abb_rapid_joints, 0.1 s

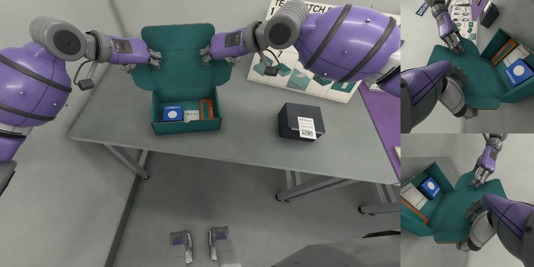R joints 80 51 -71 103 73 -40 -40, 550 -111 1046, 54 0 -84, 16 98 10, 56, tips 15 11 124, 24 82 125, 6 82 125, -10 41 66. L joints 55 39 -34 103 65 -61 -53, 550 123 1045, 54 0 -84, -16 98 -10, 57, tips 14 -11 124, 24 -82 126, 6 -83 125, -10 -40 66. Torso joints 510. Base. Head -6 60. Camera 103 -7 1388, 50 -5 -87, -10 -99 0
T_ROB_R: MoveAbsJ [79.7,50.9,-71.4,103.3,73.1,-40.2,-39.9], vmax, fine, tool0;
T_ROB_R: g_MoveTo 55.6;
T_ROB_R: Set_thumb [15.1,11.2,124.0];
T_ROB_R: Set_index [23.8,82.0,125.4];
T_ROB_R: Set_middle [6.4,81.6,125.0];
T_ROB_R: Set_ring [-9.9,40.5,65.9];
T_ROB_L: MoveAbsJ [54.8,39.1,-34.2,103.1,64.9,-61.5,-52.5], vmax, fine, tool0;
T_ROB_L: g_MoveTo 57.1;
T_ROB_L: Set_thumb [14.4,-10.8,124.3];
T_ROB_L: Set_index [23.9,-82.4,125.8];
T_ROB_L: Set_middle [6.1,-83.3,125.1];
T_ROB_L: Set_ring [-10.1,-40.2,66.4];
Set_torso [510.0];
Set_base [0.0,0.0,0.0];
Set_head [-5.8,60.2];

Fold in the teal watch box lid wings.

T_ROB_R: MoveAbsJ [77.9,51.2,-70.3,105.9,66.0,-39.0,-30.5], vmax, fine, tool0;
T_ROB_R: g_MoveTo 56.3;
T_ROB_R: Set_thumb [17.1,12.1,123.9];
T_ROB_R: Set_index [23.8,81.9,125.4];
T_ROB_R: Set_middle [5.4,84.0,125.3];
T_ROB_R: Set_ring [-10.0,40.9,65.4];
T_ROB_L: MoveAbsJ [52.8,38.8,-33.2,105.6,61.0,-59.8,-46.5], vmax, fine, tool0;
T_ROB_L: g_MoveTo 56.7;
T_ROB_L: Set_thumb [15.9,-11.7,124.4];
T_ROB_L: Set_index [23.6,-82.3,125.8];
T_ROB_L: Set_middle [6.5,-83.6,125.2];
T_ROB_L: Set_ring [-10.1,-40.0,66.3];
Set_base [-0.1,0.0,0.0];
